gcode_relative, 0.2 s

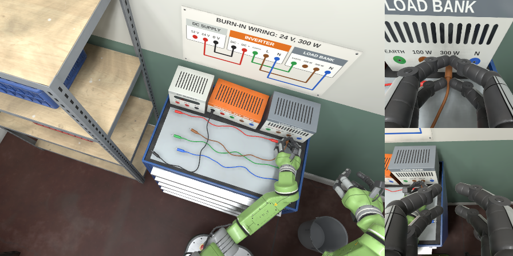R 508 -191 318, 76 0 -65, 0 -100 0, 18, tips 18 -17 146, 18 17 147, -18 17 146, -18 -17 147. L 676 -55 55, 91 0 -41, 0 -100 0, 0, tips 19 6 146, 18 -5 146, -18 -10 144, -18 8 144. Base. Camera 212 238 1141, 35 10 -93, 30 -95 1

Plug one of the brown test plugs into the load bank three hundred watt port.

T1 G91 G1 X0.0 Y0.0 Z0.0 A0.0 B0.0 C0.0 S17.9
T2 M100 (thumb) 0.0 11.5 8.1
T2 M100 (index) 0.0 -18.6 12.1
T2 M100 (middle) 0.0 -22.9 10.8
T2 M100 (ring) 0.0 23.0 10.9
